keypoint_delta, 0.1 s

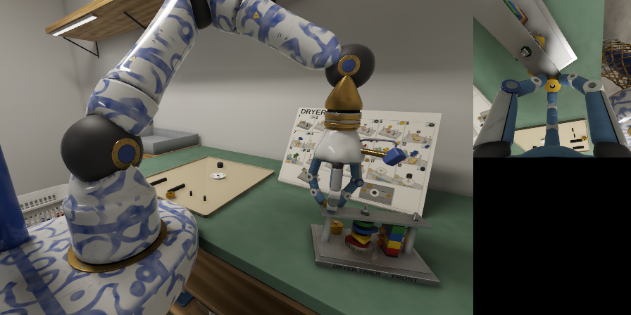R 191 210 393, 1 100 0, -99 1 -14, 22, tips 0 -18 146, 17 10 146, -17 10 146. Base. Camera 320, 0 29 96, 100 0 0

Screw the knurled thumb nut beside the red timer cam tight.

R500500500496500496505500504t500499500i501500500m499500500 B500500500
